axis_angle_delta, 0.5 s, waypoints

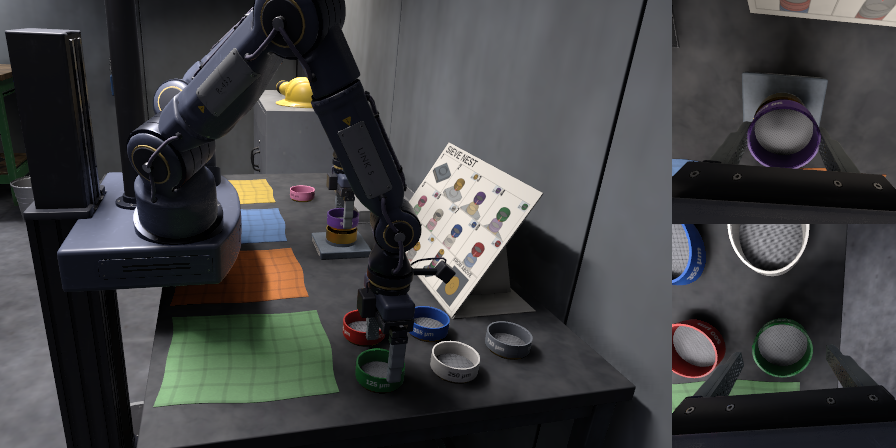R 383 -418 56, 1 1 -100, 1 -100 -1, 102. L 440 102 88, -1 0 -100, 0 -100 0, 78. Base. Camera 133 -1077 552, 22 90 -37, 97 -22 5

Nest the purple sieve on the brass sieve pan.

right position: 0.0 0.1 0.1; rotation: -0.53 0.53 -0.67 0.8
left position: 0.0 0.2 0.0; rotation: 0.44 -0.89 0.11 0.3; gripper: 5.5
base: -0.1 0.0 0.0
